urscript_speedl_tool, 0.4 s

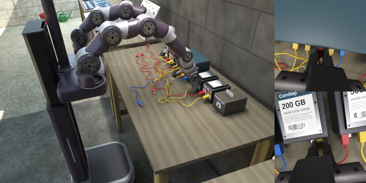R 292 683 1063, 33 94 11, 30 0 -95, 16. L 234 630 1252, 33 94 10, 28 0 -96, 16. Base. Camera 732, -3 55 83, 100 6 0

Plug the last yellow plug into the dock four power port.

speedl(in_tool([0.001, 0.002, 0.003, 0.00, 0.01, 0.00]), a=5) # right
rq_move(255) # right
speedl(in_tool([0.001, 0.000, 0.003, 0.00, 0.02, -0.02]), a=5) # left
rq_move(232) # left
set_base([0.000, 0.000, 0.000])
